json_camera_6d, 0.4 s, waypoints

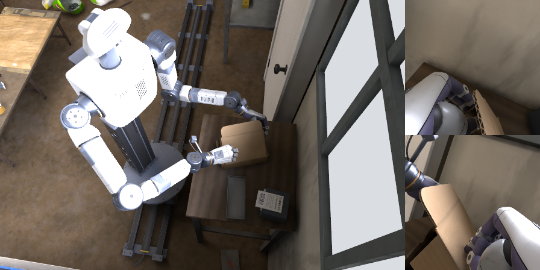R 139 72 1452, 50 2 87, 82 -34 -46, 0, tips 21 44 80, 17 48 125, 6 43 74, -10 41 66, -22 39 60. L 286 0 1493, 20 98 0, -97 20 -17, 5, tips 16 -37 124, 21 -58 125, 4 -58 125, -13 -56 122, -27 -55 109. Base. Camera 1435, -3 -47 -88
{"right": {"position": [0.139, 0.072, 1.452], "rotation": [-0.290, -0.939, 0.187, 0.818, -0.344, -0.461], "gripper": 0.000, "thumb": [0.021, 0.044, 0.080], "index": [0.017, 0.048, 0.125], "middle": [0.006, 0.043, 0.074], "ring": [-0.010, 0.041, 0.066], "little": [-0.022, 0.039, 0.060]}, "left": {"position": [0.286, 0.000, 1.493], "rotation": [0.165, -0.031, -0.986, -0.966, 0.199, -0.168], "gripper": 0.005, "thumb": [0.016, -0.037, 0.124], "index": [0.021, -0.058, 0.125], "middle": [0.004, -0.058, 0.125], "ring": [-0.013, -0.056, 0.122], "little": [-0.027, -0.055, 0.109]}, "base": [0.000, 0.000, 0.000]}

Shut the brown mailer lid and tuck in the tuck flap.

{"right": {"position": [0.138, 0.071, 1.454], "rotation": [-0.290, -0.939, 0.187, 0.818, -0.344, -0.460], "gripper": 0.000, "thumb": [0.022, 0.044, 0.081], "index": [0.017, 0.047, 0.125], "middle": [0.006, 0.043, 0.074], "ring": [-0.010, 0.040, 0.067], "little": [-0.022, 0.039, 0.060]}, "left": {"position": [0.274, -0.062, 1.492], "rotation": [0.165, -0.032, -0.986, -0.965, 0.199, -0.168], "gripper": 0.022, "thumb": [0.015, -0.029, 0.124], "index": [0.021, -0.065, 0.126], "middle": [0.004, -0.066, 0.125], "ring": [-0.013, -0.066, 0.122], "little": [-0.027, -0.068, 0.110]}, "base": [0.000, 0.000, 0.000]}
